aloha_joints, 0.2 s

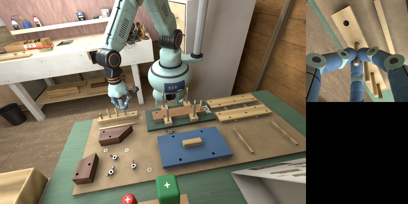R joints 43 28 105 8 42 7, 346 -330 79, 0 0 -100, 57 -82 0, 4, tips 0 -10 146, 8 4 146, -10 5 146. Torso joints 285. Base. Camera 917 -214 522, -79 5 -61, 14 98 -11
[0.745, 0.485, 1.834, 0.131, 0.732, 0.120, 0.03, 0.000, -0.010, 0.146, 0.008, 0.004, 0.146, -0.010, 0.005, 0.146, 0.285, 0.000, 0.000, 0.000]

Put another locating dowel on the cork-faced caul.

[0.745, 0.486, 1.834, 0.131, 0.733, 0.120, 0.00, 0.000, -0.005, 0.143, 0.001, 0.001, 0.143, -0.002, 0.001, 0.142, 0.285, 0.000, 0.000, 0.000]
